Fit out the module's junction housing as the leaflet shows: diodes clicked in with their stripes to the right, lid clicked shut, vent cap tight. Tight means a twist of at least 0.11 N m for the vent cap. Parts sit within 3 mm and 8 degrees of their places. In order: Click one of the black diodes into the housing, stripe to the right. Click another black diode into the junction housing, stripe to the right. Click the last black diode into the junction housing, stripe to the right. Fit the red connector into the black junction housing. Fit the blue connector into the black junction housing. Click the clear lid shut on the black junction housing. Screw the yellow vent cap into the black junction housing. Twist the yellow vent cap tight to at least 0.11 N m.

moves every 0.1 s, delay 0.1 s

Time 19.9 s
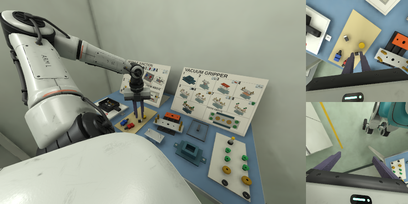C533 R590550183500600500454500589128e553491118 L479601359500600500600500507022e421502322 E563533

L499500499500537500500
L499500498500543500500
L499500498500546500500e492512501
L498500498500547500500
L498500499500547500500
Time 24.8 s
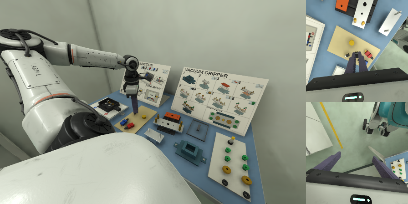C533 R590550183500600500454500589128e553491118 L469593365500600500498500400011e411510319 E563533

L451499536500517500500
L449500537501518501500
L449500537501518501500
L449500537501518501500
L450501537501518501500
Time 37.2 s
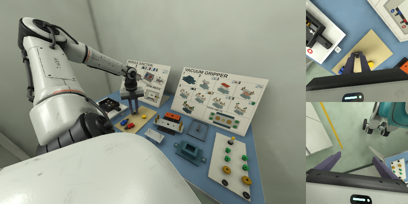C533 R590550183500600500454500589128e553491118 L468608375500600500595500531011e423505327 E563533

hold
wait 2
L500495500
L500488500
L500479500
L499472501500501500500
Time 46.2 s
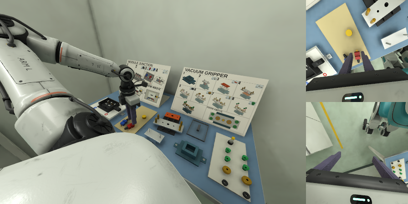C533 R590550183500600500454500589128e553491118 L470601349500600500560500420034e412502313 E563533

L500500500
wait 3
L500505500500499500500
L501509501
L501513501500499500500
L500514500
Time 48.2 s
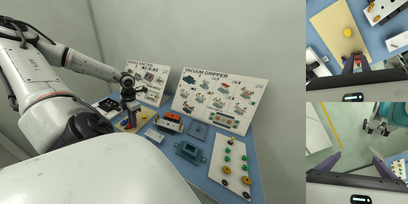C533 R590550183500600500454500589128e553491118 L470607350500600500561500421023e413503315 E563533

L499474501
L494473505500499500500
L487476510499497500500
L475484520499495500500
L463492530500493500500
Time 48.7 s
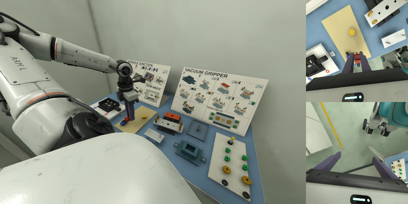C533 R590550183500600500454500589128e553491118 L467595352500600500563500422023e411501309 E563533

L454497536500491500500
L450499538501490501500e495508500
L450500539501490501500
L450501539501491501500
L452502538501491501500
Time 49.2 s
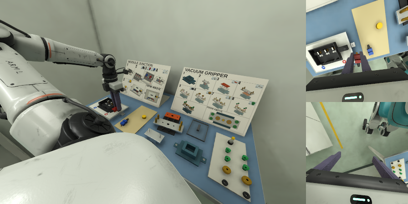C533 R590550183500600500454500589128e553491118 L440593372501600499576499435023e407505309 E563533

L457503535501492501500
L468506525500494501500
L480508515500496502500
L491508508
L497506503
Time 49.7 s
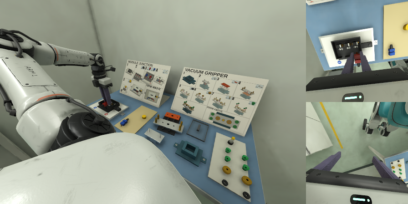C533 R590550183500600500454500589128e553491118 L423596386500600499583499444023e409510315 E563533

L500504501
hold
hold
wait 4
L500501500
L500503500500499500500
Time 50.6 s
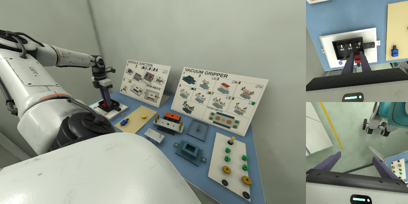C533 R590550183500600500454500589128e553491118 L423597386500600500583500444023e409510315 E563533

L500504500
L500505500
L500506500
L500506500
hold
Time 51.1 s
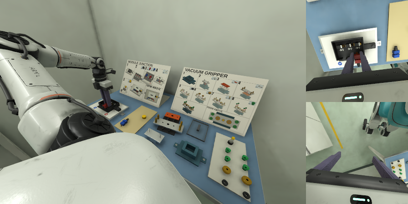C533 R590550183500600500454500589128e553491118 L423600386500600500583500445023e409511316 E563533

hold
hold
L500504500
L500509500
L500510500
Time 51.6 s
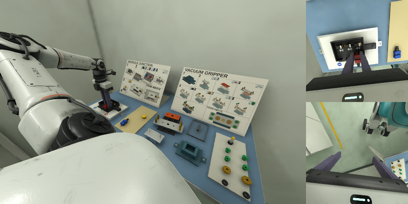C533 R590550183500600500454500589128e553491118 L423602386500600500583500445023e409512316 E563533

L500508500
L501506500
L501505500
hold
hold
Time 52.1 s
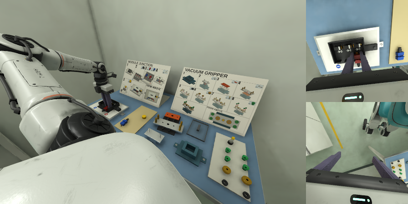C533 R590550183500600500454500589128e553491118 L423605386500600500583500445023e409513317 E563533

L500501500500500500510
L500501500500500500506
hold
hold
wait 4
L500496500
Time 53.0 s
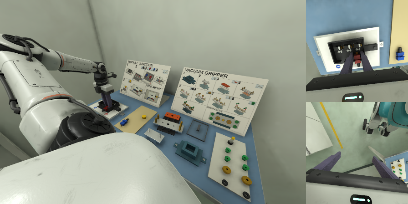C533 R590550183500600500454500589128e553491118 L423605386500600500583500445029e409513317 E563533

L500492500
L499485500
L500479499500500500505e498496494
L505479493
L512482486500499500500
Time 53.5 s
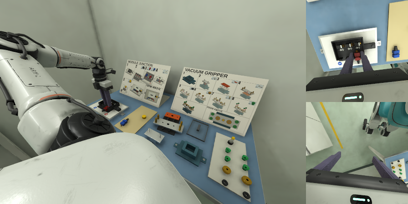C533 R590550183500600500454500589128e553491118 L424597385500600500583500445029e408510314 E563533

L523488474500498500500
L533494462500498499500
L539498454500498499500
L541500451499497500500
L540502453499497500500e495494483
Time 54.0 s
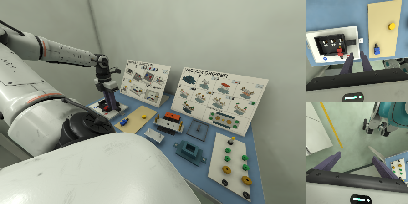C533 R590550183500600500454500589128e553491118 L441593365499600501586501448034e408500303 E563533

L537505457499497499500e487511488
L527511468e487518496
L517517481499499499500e493513503
L509517491e498507506
L503513497
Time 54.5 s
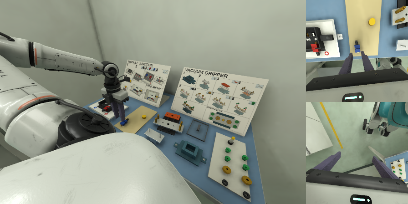C533 R590550183500600500454500589128e553491118 L453599350500600500587500451034e404504300 E563533

hold
L500502500
hold
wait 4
L500504501
L500509501500501500500
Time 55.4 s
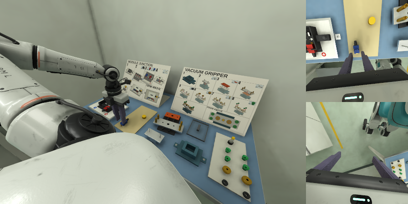C533 R590550183500600500454500589128e553491118 L454602350500600500587500451034e404505302 E563533

L500513501
L500514501
L500512500
L500509500501500500466
L500505499
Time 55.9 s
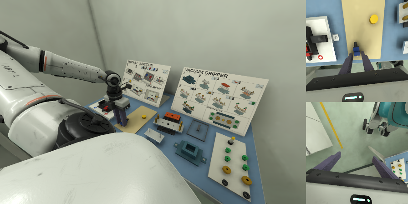C533 R590550183500600500454500589128e553491118 L454608351500600500587500450034e405507305 E563533

L500501500500500500500
hold
hold
hold
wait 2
L500495500
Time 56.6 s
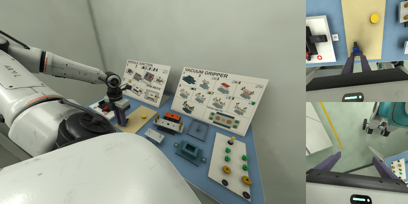C533 R590550183500600500454500589128e553491118 L454609351500600500587500450023e405507305 E563533

L500489500
L500481500
L500474500500499500500
L498472503500494500500e497497490
L494476506499487500500e494504493
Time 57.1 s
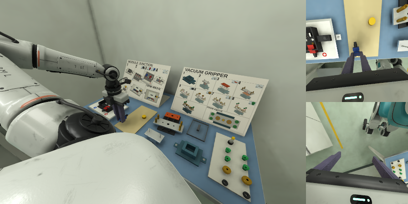C533 R590550183500600500454500589128e553491118 L453598351500600501588500453023e404505300 E563533

L487484513499475500500e495506497
L482492519500463500500
L478498522500456500500
L476500524500453500500
L476500524500452501500e507493507
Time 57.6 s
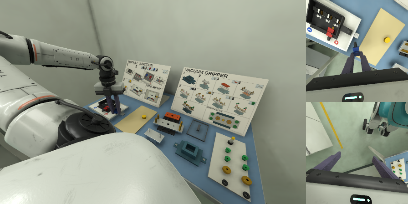C533 R590550183500600500454500589128e553491118 L443593361501600499598499520023e405503301 E563533

L476500525500451501500
L476500525501451501500
L476500524501452501500
L477500524501452500500
L476500524500452500500e510498514
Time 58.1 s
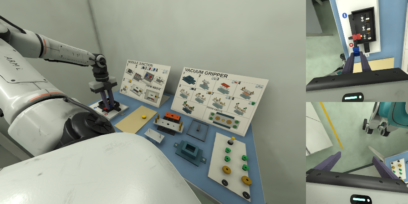C533 R590550183500600500454500589128e553491118 L430593374501600500543500590023e410500307 E563533

L476500525500452500500e510501516
L476500524500451501500e511501517
L477500524500451501500
L477500524501452501500
L477501523501454501500
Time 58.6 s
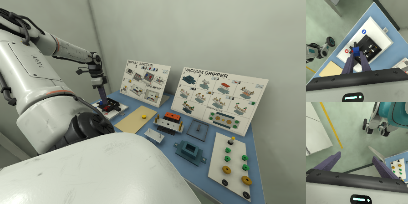C533 R590550183500600500454500589128e553491118 L417593387500600500454501589023e416501317 E563533

L479502521500458500500
L485505516500469500500
L490508510501481501500
L496508504501491501500
L499505501
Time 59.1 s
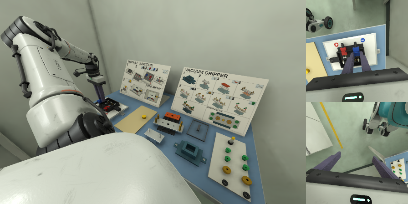C533 R590550183500600500454500589128e553491118 L410596395500600500417500556023e420505324 E563533

L500503500
hold
hold
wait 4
L500501500
L499503500
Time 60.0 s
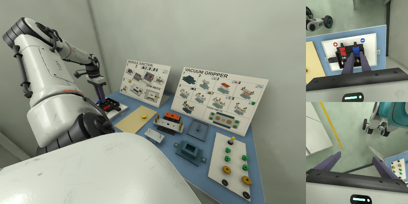C533 R590550183500600500454500589128e553491118 L410597395500600500417500556023e420505324 E563533

L500505500
L500506500
L500506500
L500505500
hold
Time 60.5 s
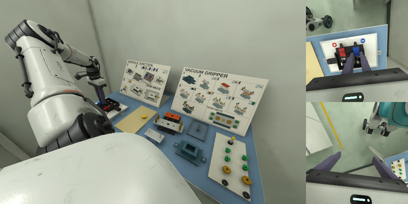C533 R590550183500600500454500589128e553491118 L410600395500600500417500556023e420506325 E563533

hold
hold
L500504500
L500509500
L500510500
L500508500
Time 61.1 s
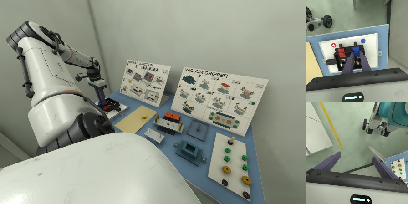C533 R590550183500600500454500589128e553491118 L410602395500600500417500556023e420507325 E563533

L500506500
L500505500
hold
hold
L500501500500501500510
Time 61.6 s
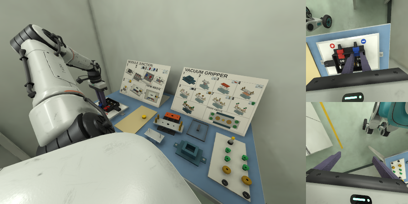C533 R590550183500600500454500589128e553491118 L410605395500600500417500556023e420508326 E563533

L500501500500501500506
hold
hold
hold
hold
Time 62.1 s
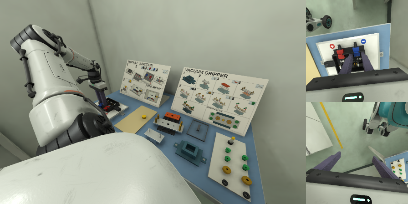C533 R590550183500600500454500589128e553491118 L410605395500600500417500556029e420508326 E563533

hold
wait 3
L500494500
L500485500
L500473500
L501465499
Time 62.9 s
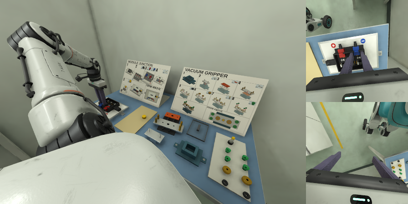C533 R590550183500600500454500589128e553491118 L410601395500600500417500556029e420507325 E563533

L508463497500504500500
L518468494500511500500
L534480488499521500500
L549491483499529499500
L558497481500533499500e500487487
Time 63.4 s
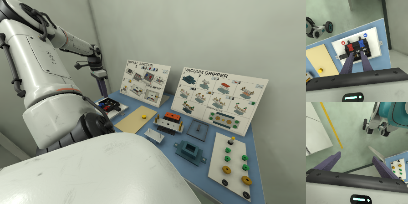C533 R590550183500600500454500589128e553491118 L424585390500600500437500578029e423495318 E563533

L561499479500536500500e500491491
L562500479500537500500
L562501479499536499500
L562501479499536499500
L562501479499537499500
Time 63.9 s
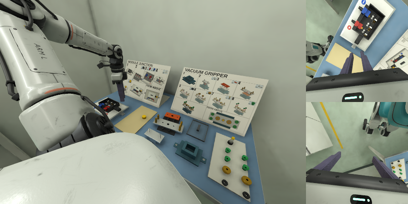C533 R590550183500600500454500589128e553491118 L454585380499600500494500600029e424492315 E563533

L562500479500537499500
L562500479500536499500
L562500479499536499500
L562500479499536499500
L562501480500536499500
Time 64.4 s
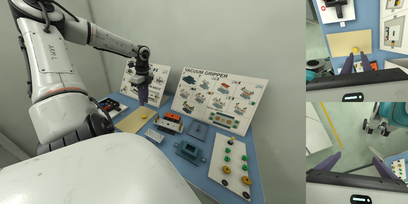C533 R590550183500600500454500589128e553491118 L492585367499600500565500576029e433495326 E563533

L562500479500536499500
L562500479499536499500
L562500480500537499500
L563500480500536499500
L563500480500536499500
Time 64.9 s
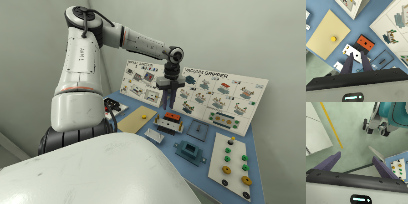C533 R590550183500600500454500589128e553491118 L522585357499600501597501523029e450497336 E563533

L563500480499537498500
L562500480499536498500e551508503
L558503481499533499500e547517505
L551507484500529499500e543519503
L535516489500520498500e530515501
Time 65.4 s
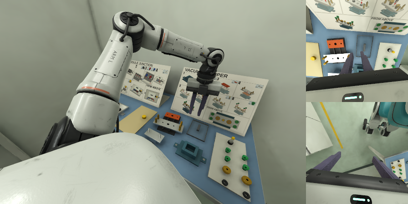C533 R590550183500600500454500589128e553491118 L554586346499600500591501459029e480500338 E563533

L520524495500511498500e518512502
L508528499
L502529500500501499500
L500523501
L500514501
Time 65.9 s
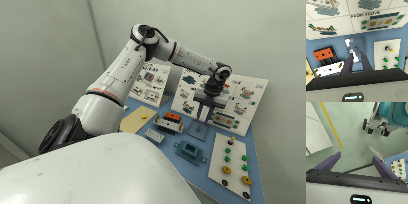C533 R590550183500600500454500589128e553491118 L562599344500600500584500445029e491507339 E563533

L500506500
hold
hold
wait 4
L499504500
L498509500
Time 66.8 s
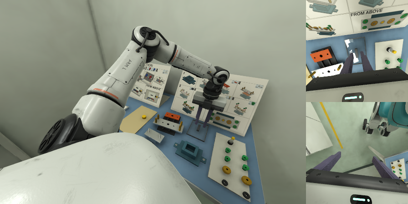C533 R590550183500600500454500589128e553491118 L562601344500600500584500446029e491508339 E563533

L498514500
L499515500
L500513500
L500509500500500500471
hold
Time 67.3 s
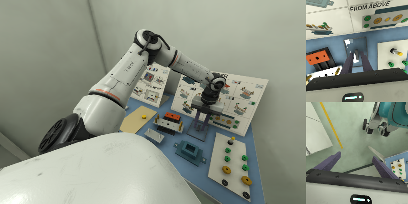C533 R590550183500600500454500589128e553491118 L561608344500600500584500446029e492510340 E563533

L500501500
hold
hold
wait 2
Le503495496
Le505491493
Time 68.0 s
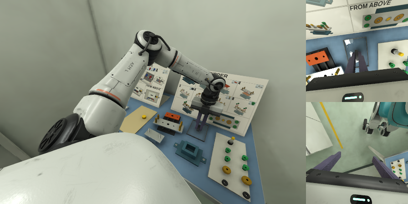C533 R590550183500600500454500589128e553491118 L561609344500600500584500446011e493510340 E563533

L500497500
L500490500
L500479499e492498503
L500464500e488496503
L497455502
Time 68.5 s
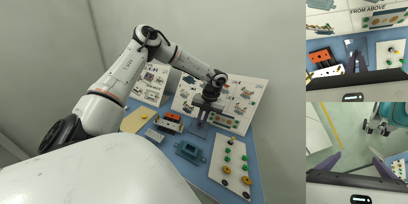C533 R590550183500600500454500589128e553491118 L561602343500600500584500446011e492507339 E563533

L492455503500498500500
L481462507500494501500
L464477513500489501500
L451489518500485501500
L443496521499482500500
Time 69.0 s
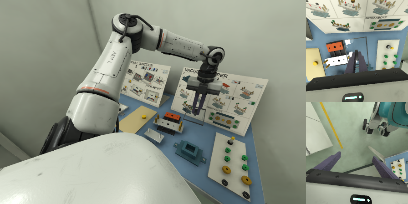C533 R590550183500600500454500589128e553491118 L547583349501600500591500459011e473501339 E563533

L440499523500481501500
L439501523500481501500
L442501521500481501500
L449501518500484502500
L455500517500486502500
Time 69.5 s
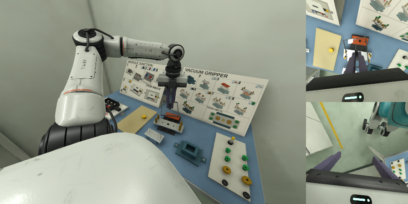C533 R590550183500600500454500589128e553491118 L516583360502600500600498492011e443512342 E563533

L458500516500487502500e468523496
L459500515500487501500e471505488
L459500515501487501500e474490482
L456499517501486502500
L448500519500484502500
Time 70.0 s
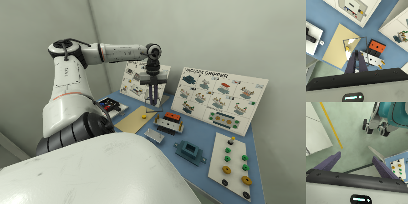C533 R590550183500600500454500589128e553491118 L496583367501600500599499513011e429516337 E563533

L441500522500482501500
L439499523500481500500
L439499522500481501500
L439500522500481501500
L440500523501481501500
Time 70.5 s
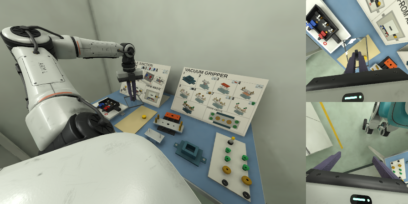C533 R590550183500600500454500589128e553491118 L465583379501600499589500546011e417508323 E563533

L440499523501481501500
L440499522500481501500
L440500522500481501500
L444503521501482501500
L454508518501485501500
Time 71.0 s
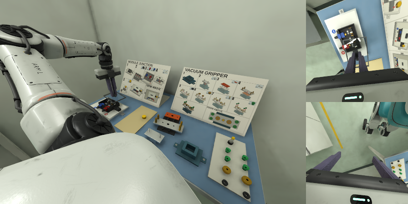C533 R590550183500600500454500589128e553491118 L432583391501600499567500575011e413508319 E563533

L467514513500490501500
L483521507500495501500e498512506
L495524503
L500519501
L500511500
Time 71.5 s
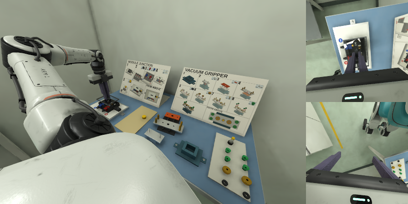C533 R590550183500600500454500589128e553491118 L420593395500600500556500583011e412514321 E563533

hold
hold
L501500500
hold
L500500500
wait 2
L500502500500499500500
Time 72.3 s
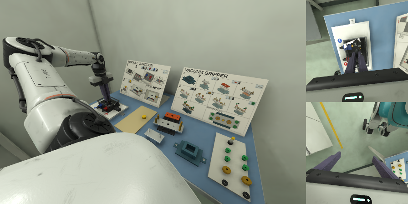C533 R590550183500600500454500589128e553491118 L420595395500600500556500583011e412514322 E563533

L499504500
L500505500
L500505500
L500505500
L500505500
